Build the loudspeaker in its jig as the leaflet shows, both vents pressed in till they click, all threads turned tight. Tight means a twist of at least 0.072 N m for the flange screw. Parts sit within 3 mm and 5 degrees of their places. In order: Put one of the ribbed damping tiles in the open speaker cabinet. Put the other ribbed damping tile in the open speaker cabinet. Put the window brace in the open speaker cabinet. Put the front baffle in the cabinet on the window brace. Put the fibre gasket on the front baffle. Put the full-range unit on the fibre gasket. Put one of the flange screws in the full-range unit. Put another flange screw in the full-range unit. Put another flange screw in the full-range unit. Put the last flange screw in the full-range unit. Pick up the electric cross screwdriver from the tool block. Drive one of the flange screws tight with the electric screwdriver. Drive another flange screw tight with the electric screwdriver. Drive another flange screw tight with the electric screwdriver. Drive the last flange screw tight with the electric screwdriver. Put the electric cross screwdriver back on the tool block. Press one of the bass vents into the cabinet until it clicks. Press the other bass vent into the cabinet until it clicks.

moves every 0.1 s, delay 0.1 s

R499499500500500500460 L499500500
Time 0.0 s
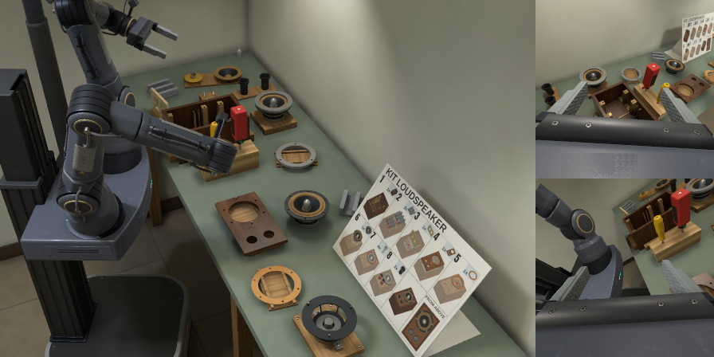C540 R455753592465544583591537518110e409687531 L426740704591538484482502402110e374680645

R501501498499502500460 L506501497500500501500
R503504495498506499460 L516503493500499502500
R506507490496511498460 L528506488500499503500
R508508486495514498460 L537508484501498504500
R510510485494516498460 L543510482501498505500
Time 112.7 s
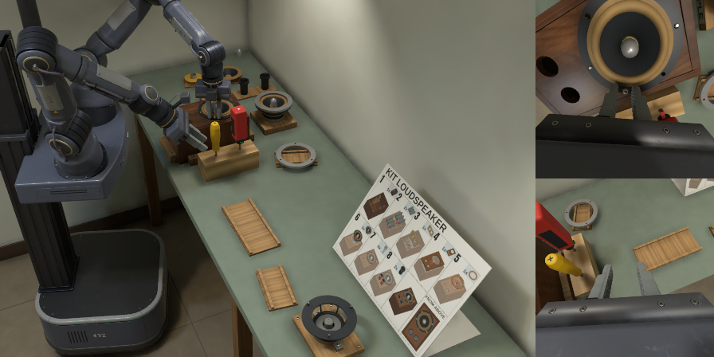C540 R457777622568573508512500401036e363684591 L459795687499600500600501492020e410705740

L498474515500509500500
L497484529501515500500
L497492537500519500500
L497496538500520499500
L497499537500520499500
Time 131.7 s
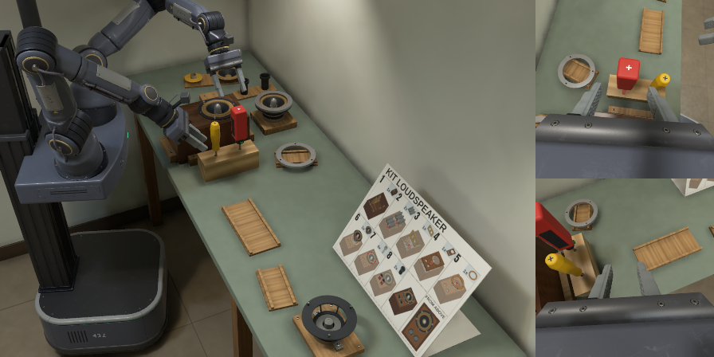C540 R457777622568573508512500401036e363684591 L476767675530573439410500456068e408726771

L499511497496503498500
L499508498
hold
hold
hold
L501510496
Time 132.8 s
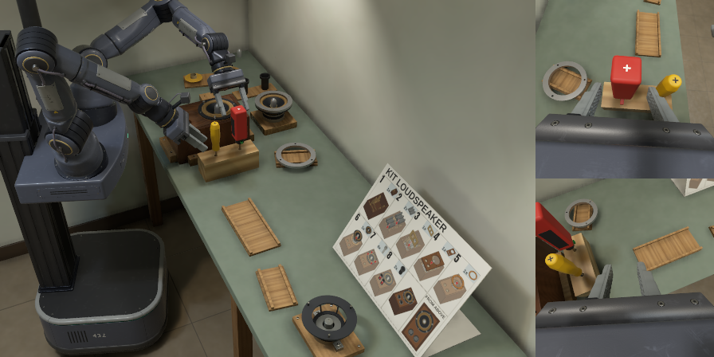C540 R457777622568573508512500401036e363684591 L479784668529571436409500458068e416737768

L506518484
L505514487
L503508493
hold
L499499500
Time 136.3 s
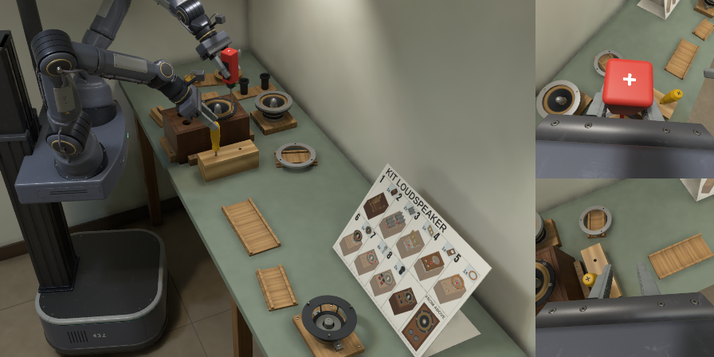C540 R465769637564577507510500400036e374685591 L476756691558570459442500418042e387705770

L499498500
hold
L499499500
L499502500501500500500
L498505500
L498507499
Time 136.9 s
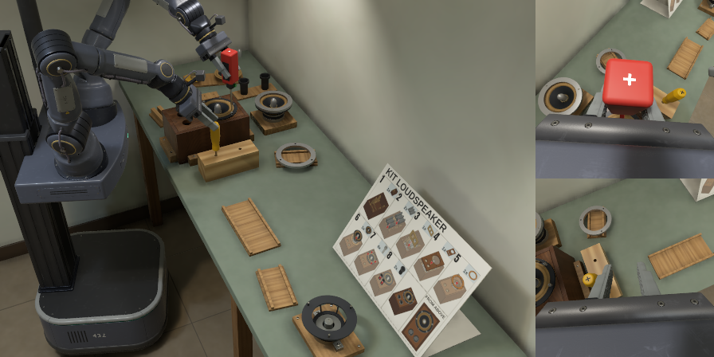C540 R465769637564577507510500400036e374685591 L476758691558571460443500418042e387704770

L498506499
L498506500
L499507500
hold
hold
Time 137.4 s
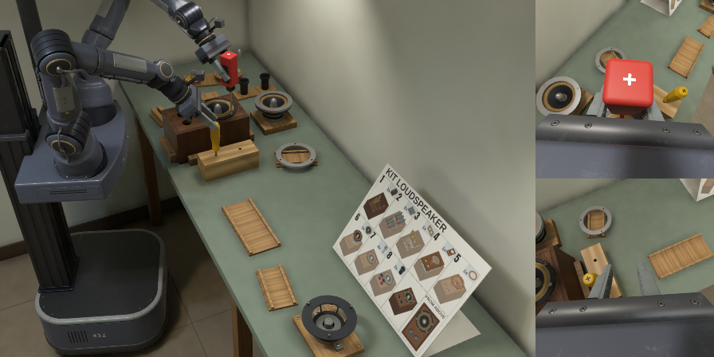C540 R464769637564576507510500400036e374685591 L475760691559570460443501418042e387704769

hold
hold
L500508501
hold
hold
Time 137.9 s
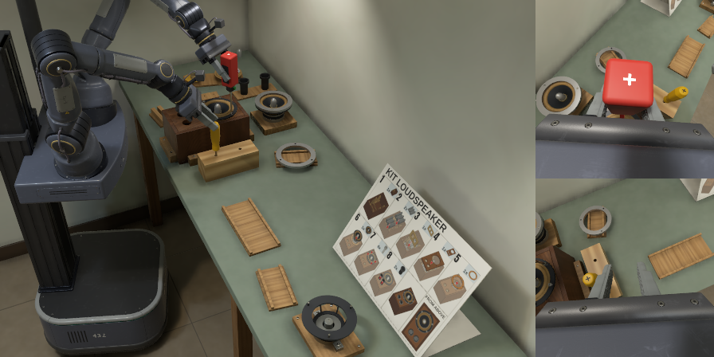C540 R465769637564576507510500400036e374685591 L475760691558571460443501418042e387705769

L500508500501499500500
hold
L500508501
hold
L500508501
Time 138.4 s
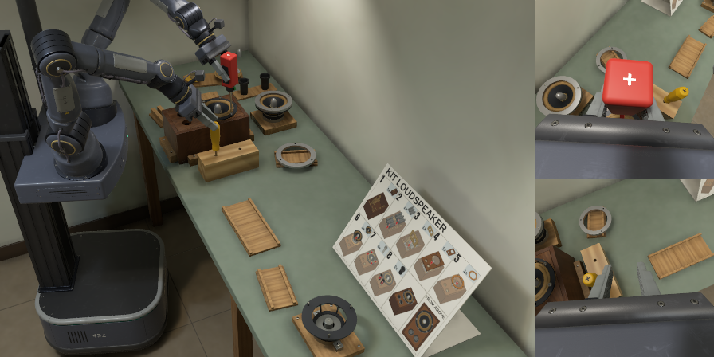C540 R465769637564576507510500400036e374685591 L475760691559571461443501418042e387704769

L500508501
L500509501
hold
hold
hold
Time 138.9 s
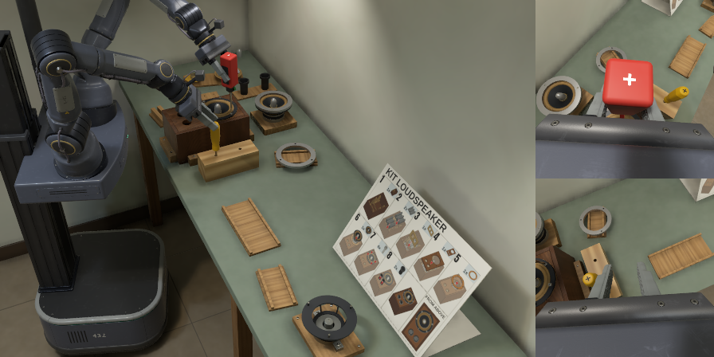C540 R465769637564576507510500400036e374685591 L475760691559571461443501418042e387704769

hold
hold
hold
hold
hold
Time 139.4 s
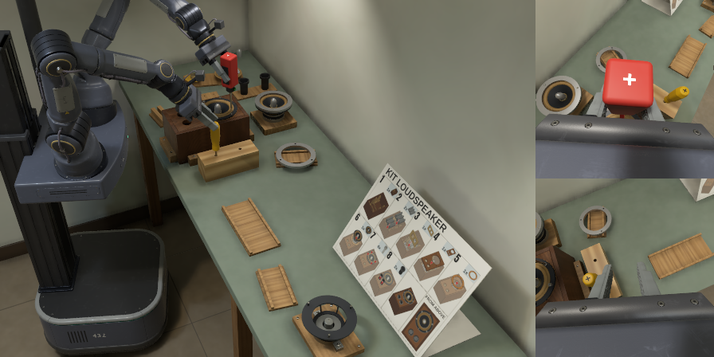C540 R465769637564576507510500400036e374685591 L475760691559571461443501418042e387704769

hold
hold
hold
hold
hold
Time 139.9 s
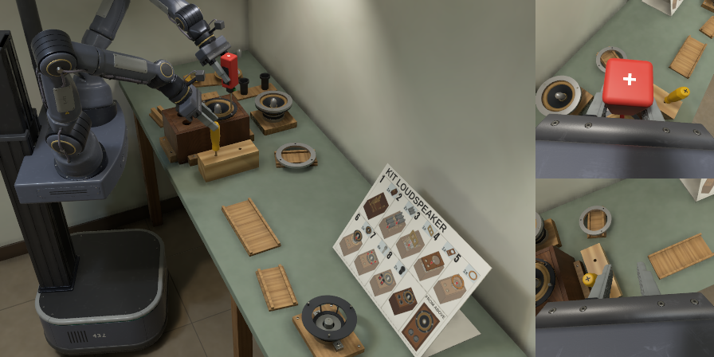C540 R465769637564576507510500400036e374685591 L476761691559570461444501417042e387704769

hold
hold
L499503501
L499500501
L499499501501499501500
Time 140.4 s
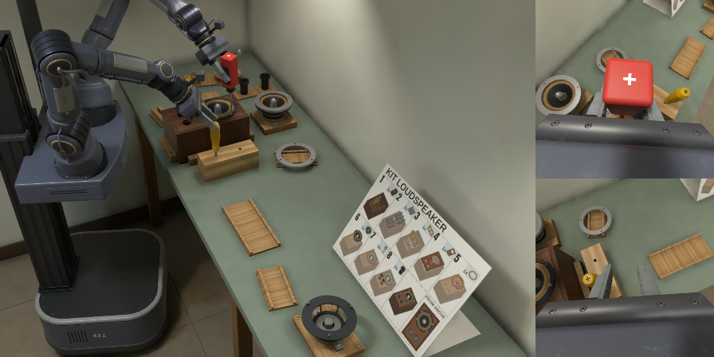C540 R465769637564577507510500400036e374685591 L476761691560570461445501417042e387704769

L499498501501497500500
L499498500501497500500
L499497501501496500500
L497489504501497500500
L495481508
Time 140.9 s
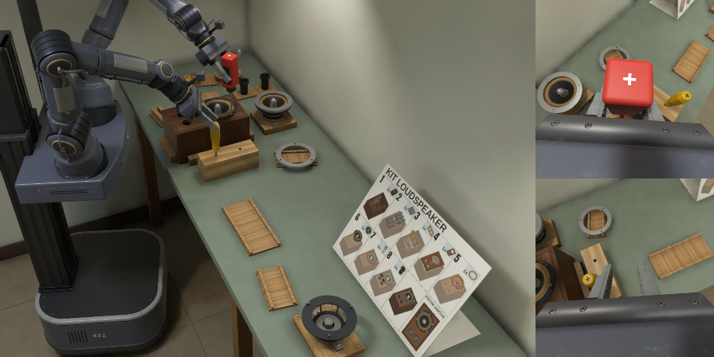C540 R465769637564577507510500400036e374685591 L476759692561571465450501413042e385701766

L489484521500502500500
L483493535500504500500
L479499543500504500500
L479500542500504500500
L483501532500504500500
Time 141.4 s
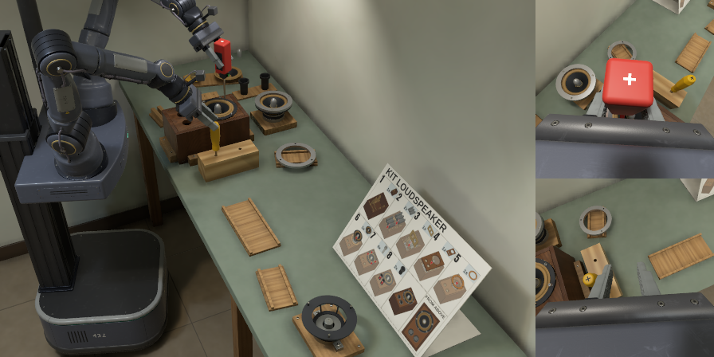C540 R465769637564577507510501400036e374685591 L468755709559571462445501416042e369702776

L488503522500503500500
L494502512
L497500503
hold
hold
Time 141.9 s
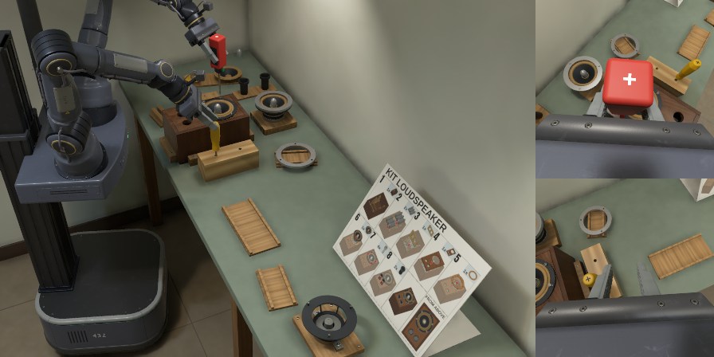C540 R465769637564577507510500400036e374685591 L465757715558571461443501418042e365705780

hold
hold
hold
L499499499
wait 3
L499502500
L499506500
L499508499
L498507499
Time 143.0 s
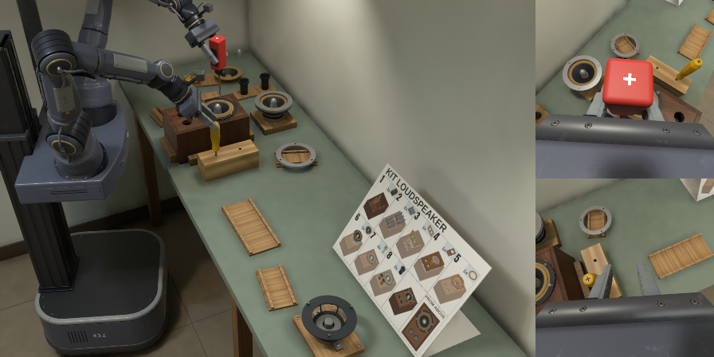C540 R465769637564577507510500400036e374685591 L465759715558571461443501418042e366705780

L498506500
L499508501
L499508501500500500500
hold
hold
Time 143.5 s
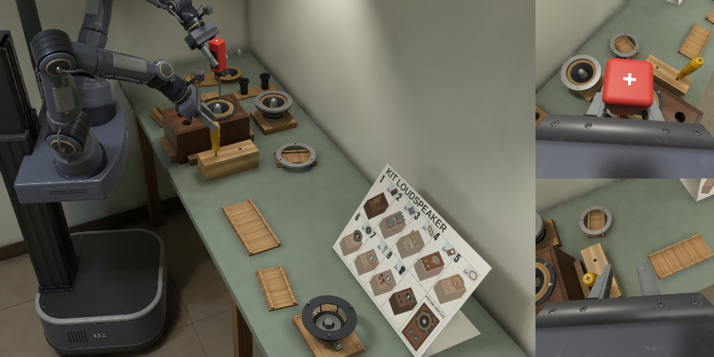C540 R464769637564576507510500400036e374685591 L464760715559570460443501418042e365705780

hold
hold
L500508500
hold
hold
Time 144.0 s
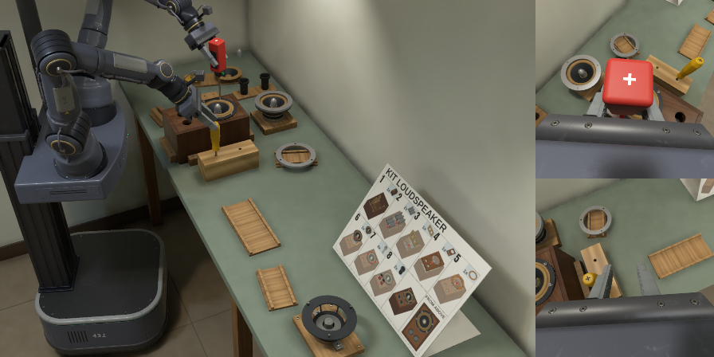C540 R464769637564576507510500400036e374685591 L464760715559570460443501418042e366705780

L500508501
hold
L499508501
hold
hold
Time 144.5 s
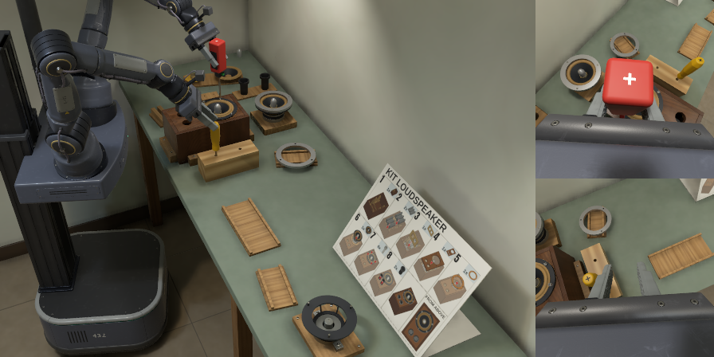C540 R465769637564576507510500400036e374685591 L465760715559570460443501418042e366705780

hold
L500509501
hold
hold
L499509501
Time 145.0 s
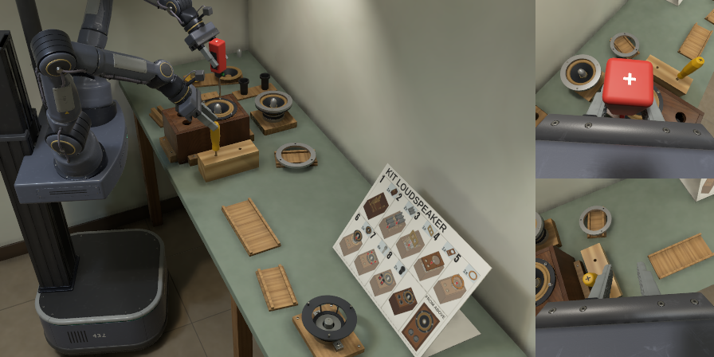C540 R464769637564576507510500400036e374685591 L465760715559570460443501418042e366705780

hold
hold
hold
hold
hold
